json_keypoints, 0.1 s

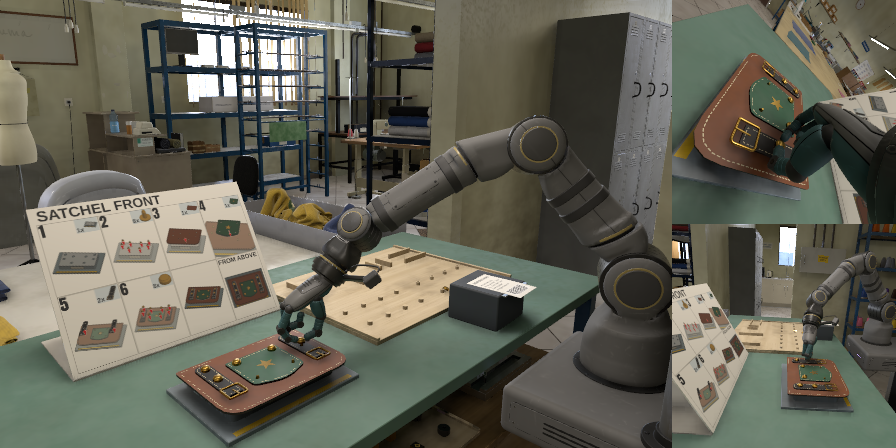R 450 369 47, 2 7 -100, 34 94 7, 4, tips 15 27 90, 15 49 92, 6 38 54. Base. Camera -171 876 450, 70 -67 -24, -69 -72 -1
{"arm": {"points": [446.8, 361.3, 166.6, 445.6, 357.9, 46.1, 453.8, 380.4, 47.8], "thumb": [15.1, 26.7, 90.2], "index": [15.2, 49.0, 91.9], "middle": [5.6, 37.6, 54.2]}, "base": [0.0, 0.0, 0.000]}

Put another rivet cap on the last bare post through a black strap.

{"arm": {"points": [446.9, 361.2, 164.5, 446.3, 359.4, 44.0, 453.3, 378.6, 45.5], "thumb": [15.1, 30.2, 88.7], "index": [16.3, 45.2, 89.6], "middle": [5.6, 37.6, 54.1]}}
